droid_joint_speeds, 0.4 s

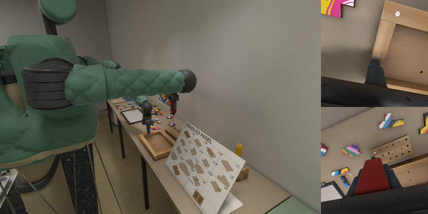R joints 84 -12 -103 66 90 -77 77, 730 378 1013, -1 0 -100, 2 -100 0, 42. L joints 76 66 -119 125 58 -61 77, 502 347 850, 0 0 -100, 15 -99 0, 0. Torso joints 849. Base. Camera 250 -824 1515, 27 89 -36, 95 -31 -3

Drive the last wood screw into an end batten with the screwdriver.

[-0.06, -0.01, -0.02, -0.03, -0.04, 0.03, -0.01, 0.71, 0.00, 0.00, 0.00, 0.00, 0.00, 0.00, 0.00, 1.00, 0.000, 0.000, 0.000, 0.000]
